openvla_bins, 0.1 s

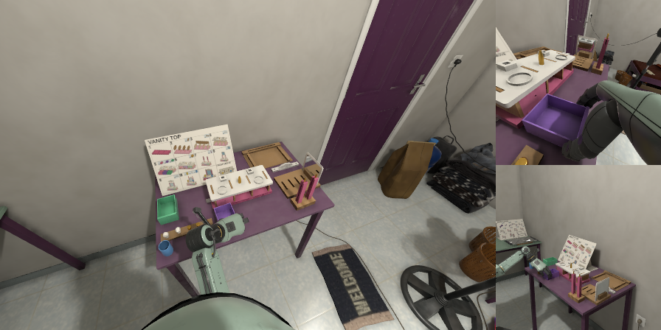R -81 266 832, -17 39 91, 92 -27 29, 78, tips 20 8 149, 31 104 150, 8 104 150, -14 48 73. Base. Head -23 43. Camera 805, 0 -73 -69

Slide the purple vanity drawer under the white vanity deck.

132 123 126 126 129 127 138 128 128 128 128 128 128 128 128 128 128 128 127 128 128 128 128 128
